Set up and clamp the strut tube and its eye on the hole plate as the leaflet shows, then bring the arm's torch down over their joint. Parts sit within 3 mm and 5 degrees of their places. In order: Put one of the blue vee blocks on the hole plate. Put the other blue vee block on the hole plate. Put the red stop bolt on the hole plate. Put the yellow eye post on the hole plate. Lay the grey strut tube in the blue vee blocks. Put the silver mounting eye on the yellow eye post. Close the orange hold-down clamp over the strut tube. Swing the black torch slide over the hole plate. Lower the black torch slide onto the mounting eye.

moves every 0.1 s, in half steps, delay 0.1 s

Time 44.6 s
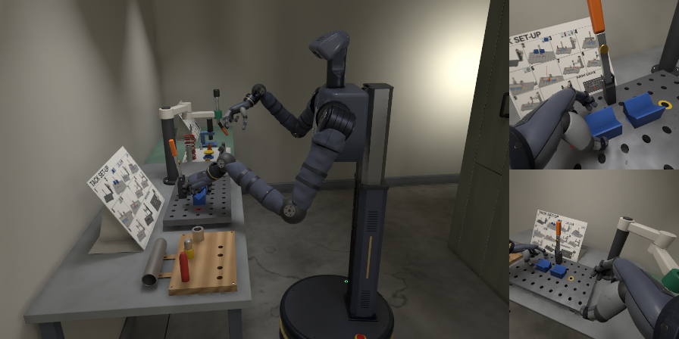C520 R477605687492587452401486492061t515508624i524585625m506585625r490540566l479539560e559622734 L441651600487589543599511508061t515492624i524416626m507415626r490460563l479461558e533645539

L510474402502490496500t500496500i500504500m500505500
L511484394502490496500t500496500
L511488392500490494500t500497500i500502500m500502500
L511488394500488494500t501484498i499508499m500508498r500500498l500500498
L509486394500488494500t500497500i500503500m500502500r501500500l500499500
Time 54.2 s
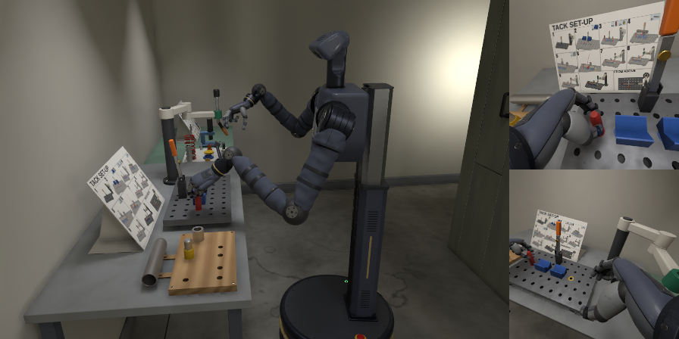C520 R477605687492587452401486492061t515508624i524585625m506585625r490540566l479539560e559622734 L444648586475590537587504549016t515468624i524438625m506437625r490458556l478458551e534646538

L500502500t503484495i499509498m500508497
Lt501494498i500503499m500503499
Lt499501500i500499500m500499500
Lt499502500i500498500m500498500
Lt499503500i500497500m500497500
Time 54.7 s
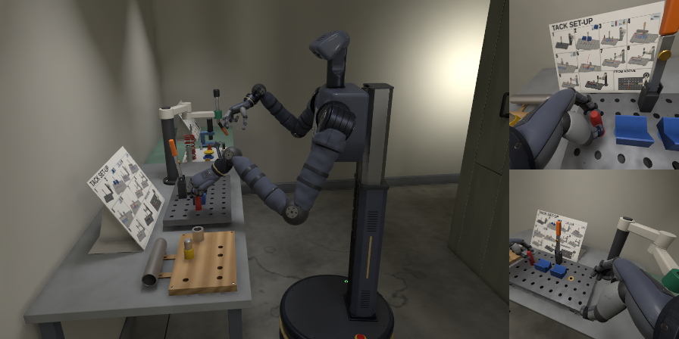C520 R477605687492587452401486492061t515508624i524585625m506585625r490540566l479539560e559622734 L443648586475590537587504549018t516469624i524437625m506436625r490457556l478458550e534646538

Lt500504500i500497500m500496500
Lt500506500i500495500m500494500r500503503l500502504
Lm500496500r500502506l500501503
Lr500501505l501502506
Lr500500503l501501503
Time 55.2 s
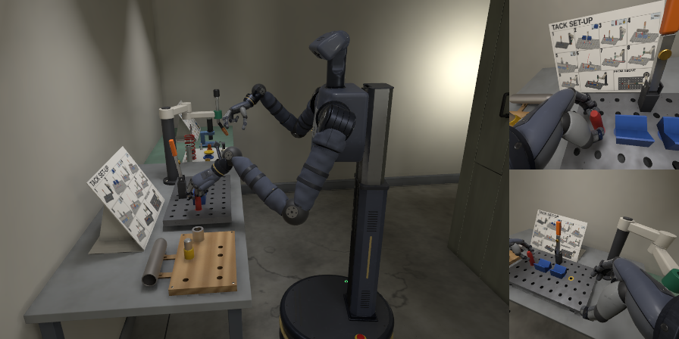C520 R477605687492587452401486492061t515508624i524585625m506585625r490540566l479539560e559622734 L444648586475590537587504549031t515476624i524431625m506429625r490460558l478460553e535646538

L502496498t500505501i500495501m500496501r500499504l500500502
L506474490l500500502e491492488
L513452477t500505500i500495500m500496500
L516440457t500503500m500497500r500500502
L517446441500502500500l500500502
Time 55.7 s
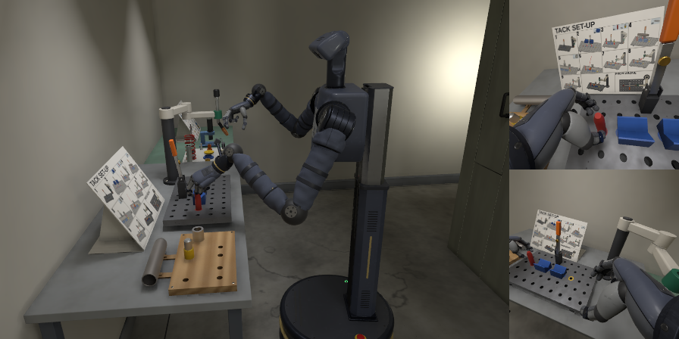C520 R477605687492587452401486492061t515508624i524585625m506585625r490540566l479539560e559622734 L445643583475590537587504549040t515481624i524425626m506425625r490459564l478460557e533645536

L512468418i500499500r500501501
L507492400500504500500r500501501l501500501
L505504392502504500500
L503506392502504500500
L503506392502504500500
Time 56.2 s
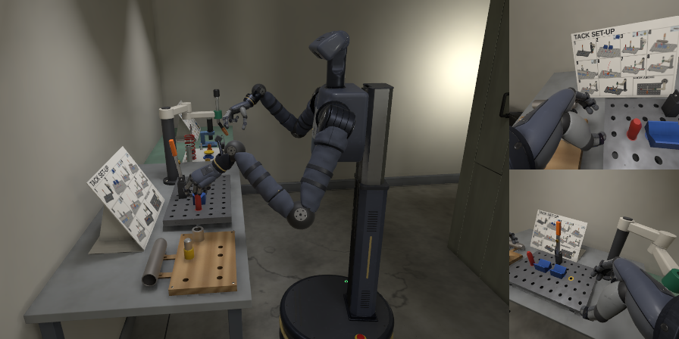C520 R477605687492587452401486492061t515508624i524585625m506585625r490540566l479539560e559622734 L448636561476589538588504547044t515483624i524424625m506424625r490460566l479460559e539641522

L503506392500504500500
L503508392500504500500e545476440
L505508392502504502500
L505508392
L505510392500502500500
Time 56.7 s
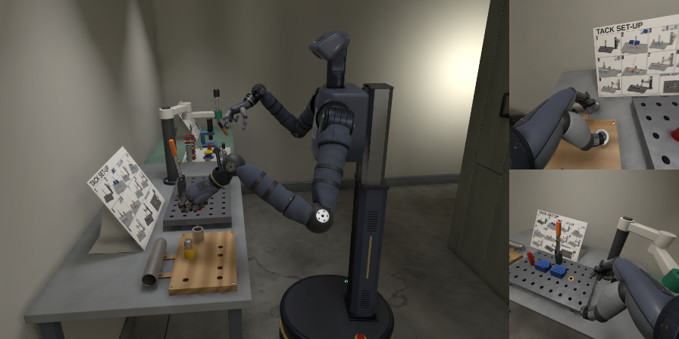C520 R477605687492587452401486492061t515508624i524585625m506585625r490540566l479539560e558622734 L449638533477589540590504543044t515483624i524424625m506424625r490460566l479460559e551636506

L505512394500502500500
L507512400500502500500
L506510418
L505508438
L502506466500500500500
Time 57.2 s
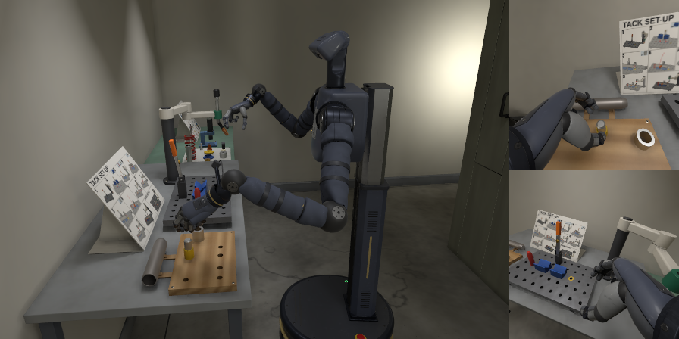C520 R477605686492587452401486492061t515508624i524585625m506585625r490540566l479539560e558622734 L450640506477588541591504541044t515483624i524424625m506424625r490460566l479460559e558630498

L501502486
L500502498
L500502500
hold
hold
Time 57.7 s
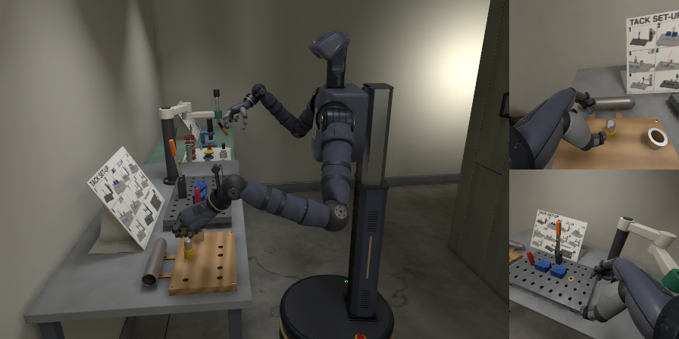C520 R477605686492587452401486492061t515508624i524585625m506585625r490540566l479539560e558622734 L451642502477588541591504541044t515483624i524424625m506424625r490460566l479460559e559630497

hold
L496514508t500497500i500502500m500501500
L491530516t501489498i500505499m500505498r500500498l500500499
L489538520t500496500i500502500m500502500r499500500l500501500
L487538517t501488498i499506499m500506499r500500498l500500499
L489538518t500504501i500499501m500500501r500500501l500500501
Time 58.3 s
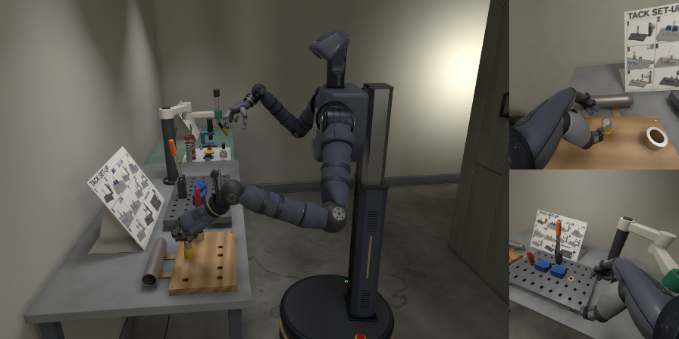C520 R477605687492587452401486492061t515508624i524585625m506585625r490540566l479539560e558622734 L449648505478588541591504541034t515476624i524427625m506427625r490460565l479461559e558632499

L491536518l500500501
L493530514
L496520510
L498516508
L498512506
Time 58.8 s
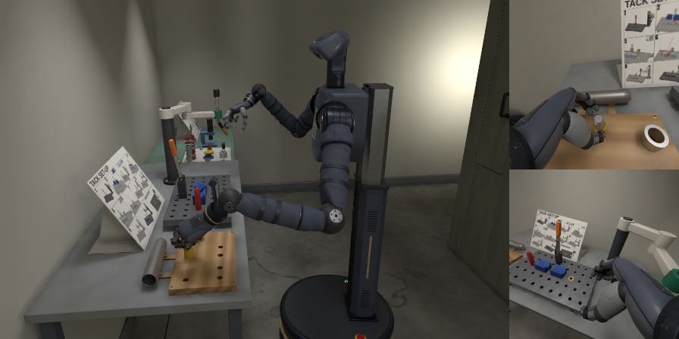C520 R477605687492587452401486492061t515508624i524585625m506585625r490540566l479539560e558622734 L447655508478588541591504541038t515479624i524427626m506427625r490460566l478461560e557635503

L498508504
hold
hold
Lt500495500i500506500m500504500
Lt500487500i500513499m500512500
Lm500512500
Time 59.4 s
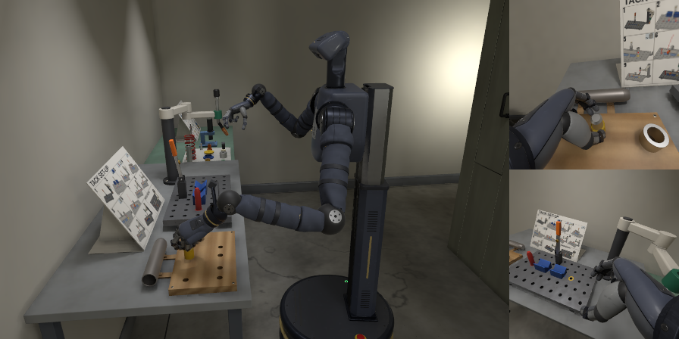C520 R477605687492587452401486492061t515508624i524585625m506585625r490540566l479539560e558622734 L446657509477588541591504541036t515479624i524427626m506428625r490460566l478461560e557636504

Lt500494499i500504499m500503499l500500499
Lt501487495i499505498m500503497r500500497l501500498
Lt502478491i498509496m500507495l501500497
Lt502477491i498511496m500509496r500500497
Li498512496m499510496r500500497l501500497
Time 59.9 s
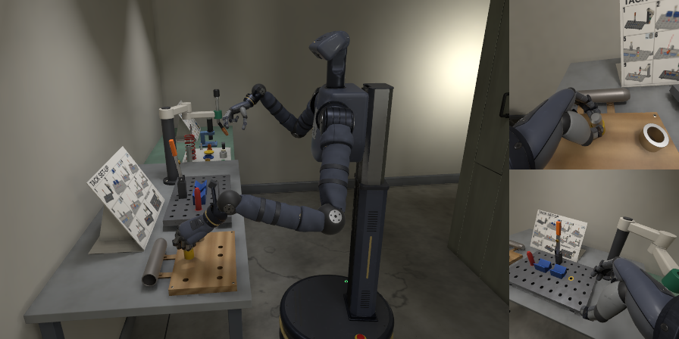C520 R477605687492587452401486492061t515508624i524585625m506585625r490540566l479539560e558622734 L446657509478588541591504541018t515469623i524436625m506436624r490460564l479461558e557636504

Lt502479493r500500497
Lr500500497l500500498
Lr500500497l500500498
L500494500
L500468500m500509497r500499497l500499498
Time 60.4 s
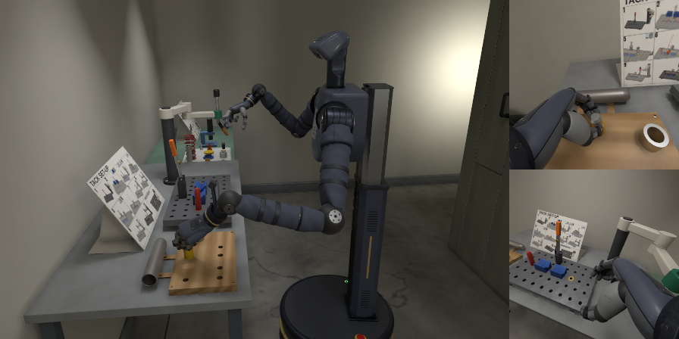C520 R477605687492587452401486492061t515508624i524585625m506585625r490540566l479539560e558622734 L446657509478588541591504541017t515469623i523437625m505436624r490460560l479461554e557636504

L500438502
L503412514
L508406534500502500500r499499499l500499499
L515430565500508500500
L520462593500514500500
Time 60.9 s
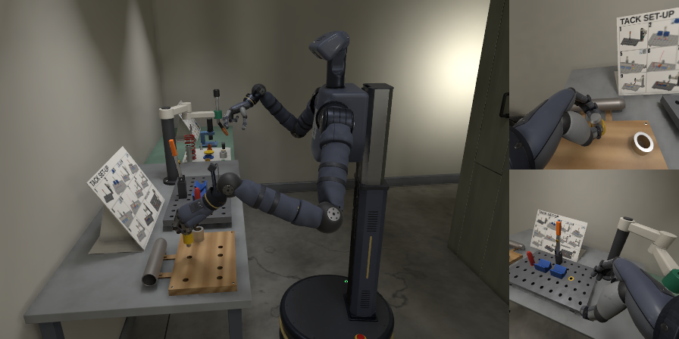C520 R477605686492587452401486492061t515508624i524585625m506585625r490540566l479539560e558622734 L447641512478588541591504541017t515469624i523437625m505436624r490459557l478460552e554632501

L523488607500514500500m500510496r500498499l500499499
L525494607502514500500
L525498607502514500500
L525498607500514500500
L523498609500514500500
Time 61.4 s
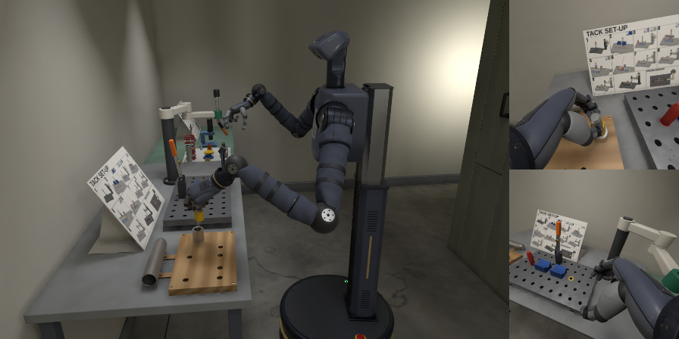C520 R477605686492587452401486492061t515508624i524585625m506585625r490540566l479539560e558622734 L453637539483588544595504530017t515469624i523437625m505436624r490457556l478458551e552635505

L523498609500512500500
L519496609500512500500
L517498609502514500500
L511498611502516500500
L509498611500516500500
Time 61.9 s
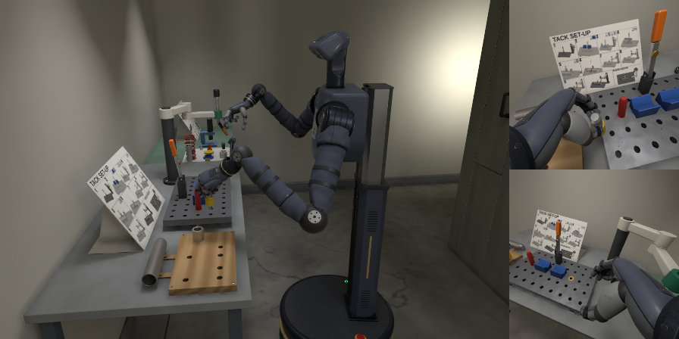C520 R477605687492587452401486492061t515508624i524585625m506585625r490540566l479539560e558622734 L458637568488588545598504519017t515469624i523437625m505436624r490457556l478458551e545640515

L505498610500516500500
L501498610500516500500
L497498610500516500500
L495498610502518500500
L493500612502518500500
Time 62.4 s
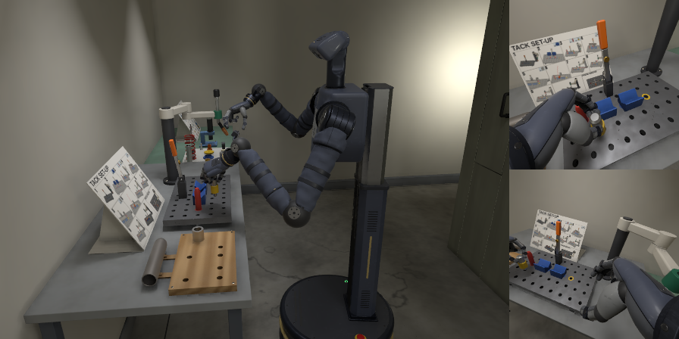C520 R477605687492587452401486492061t515508624i524585625m506585625r490540566l479539560e558622734 L459637598495589546600504504017t515469624i523437625m505436624r490457556l478458551e534643531

L493500612500516500500
L495498612500516500500e457484560
L493498610500516502500e444466535
L483502607502518502500e431450521
L467508599502518500500e435448529
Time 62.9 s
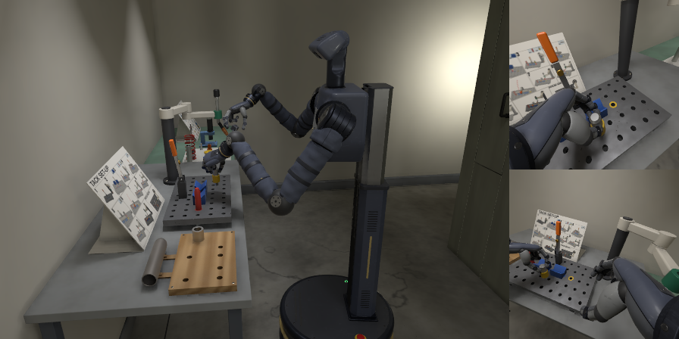C520 R477605687492587452401486492061t515508624i524585625m506585625r490540566l479539560e559622734 L457638628502589546599504488017t515469624i523437625m505436624r490457556l478458551e521639547

L442514577502514500500e450456544
L425520557502508500500e464466548
L426522533502504500500e472472539
L441516515
L464508502
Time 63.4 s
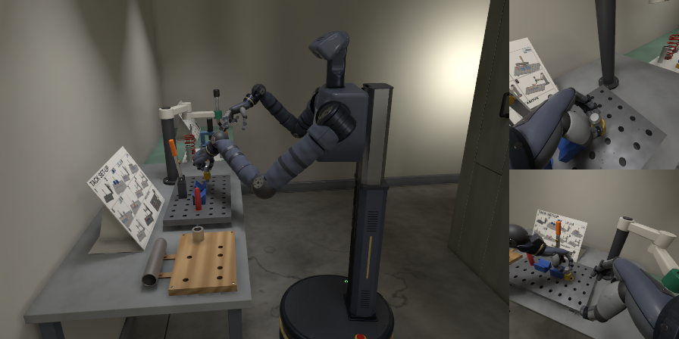C520 R477605687492587452401486492061t515508624i524585625m506585625r490540566l479539560e559622734 L443643647508588546597503477017t515469624i523437625m505436624r490457556l478458551e508628558

L484502497502500502500
L496500496
L500500498500500500500
hold
hold
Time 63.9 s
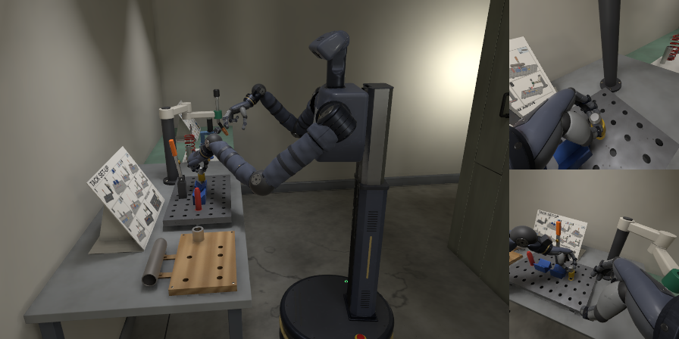C520 R477605687492587452401486492061t515508624i524585625m506585625r490540566l479539560e559622734 L438644648508588546597504477017t515469624i523437625m505436624r490457556l478458551e507627559

hold
Li498513496
hold
L502498498
hold
L502496498
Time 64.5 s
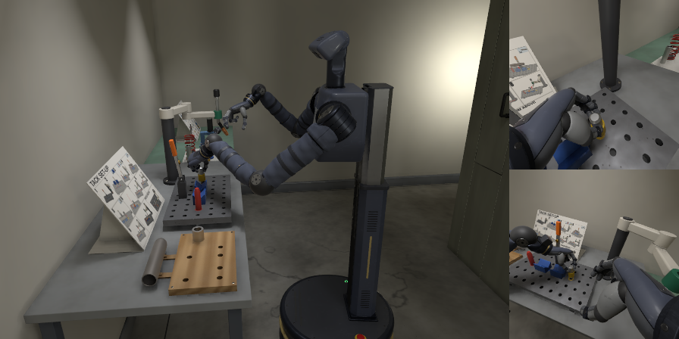C520 R477605687492587452401486492061t515508624i524585625m506585625r490540566l479539560e559622734 L438645648508588546597504477017t515469624i523437625m505436624r490457556l478458551e507627559

hold
hold
L502500498498500502500
L502502498494500504500
L502504498
L502504500m501509497
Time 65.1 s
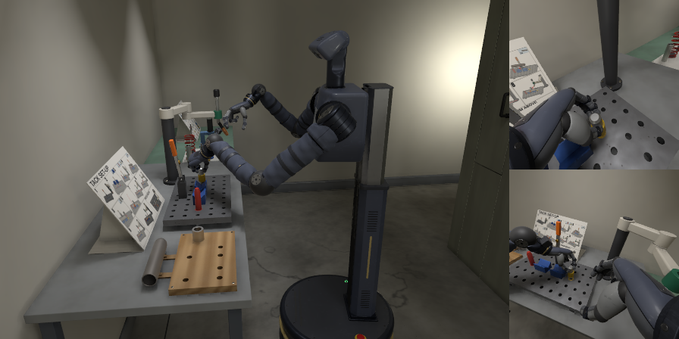C520 R477605687492587452401486492061t515508624i524585625m506585625r490540566l479539560e559622734 L438645647506590544597505476017t515469624i523437625m505436624r490457556l478458551e507627559

L502508500
L500512500
L500514498
L502516498
L502518498
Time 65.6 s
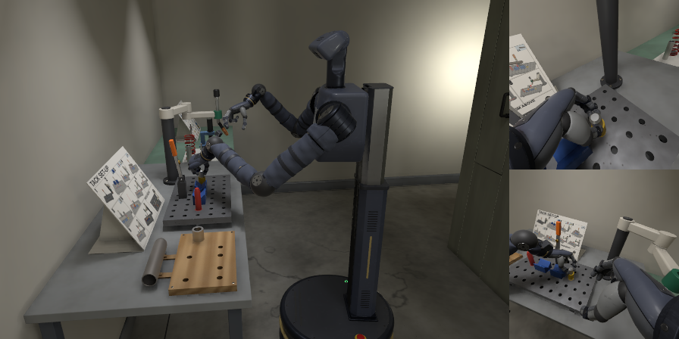C520 R477605687492587452401486492061t515508624i524585625m506585625r490540566l479539560e559622734 L438648647506590544597505476017t515469624i523437625m507436625r490457556l478458551e508628559

L500514500
L500506500
hold
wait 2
L500502498t502489497i499506498m500505498
Lt499500500i500501500m500501500
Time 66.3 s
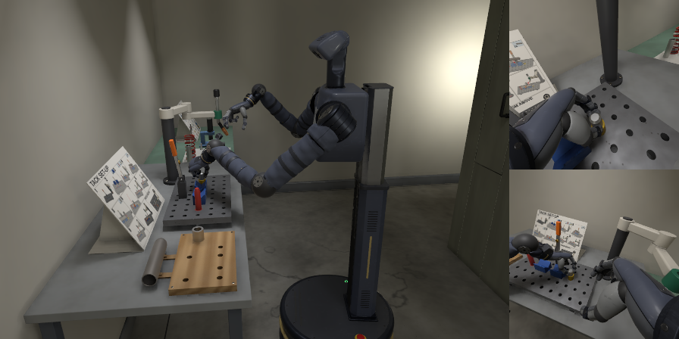C520 R477605687492587452401486492061t515508624i524585625m506585625r490540566l479539560e559622734 L438651647506590544597505476017t514469624i523437625m507436625r490457556l478458551e509629559

Lt500501500i500498500m500498500
Lt500502500i500497500m500497500
Lt500503500i500496500m500496500
Lt500505500i500495500m500495500r500501502l500501501
Lt500505500r500503503l501503503
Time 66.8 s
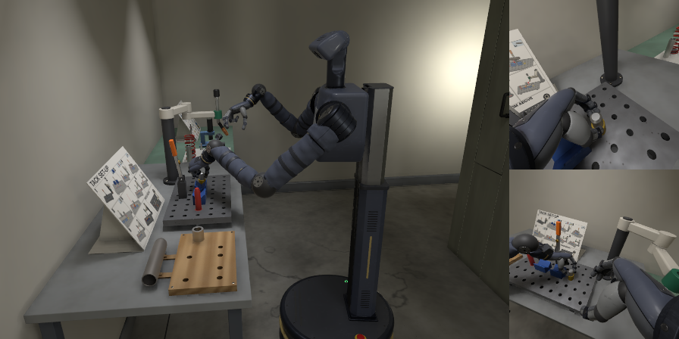C520 R477605687492587452401486492061t515508624i524585625m506585625r490540566l479539560e559622734 L438651647506590544597505476024t514472624i524434625m507433625r490457556l478458551e509629559

Lr500502506l500501504
Lr500501504l501501503
Ll500499504
L500484494t501504500i500496500m500496500r500500502l501501504
L499460480r500500502l501501504
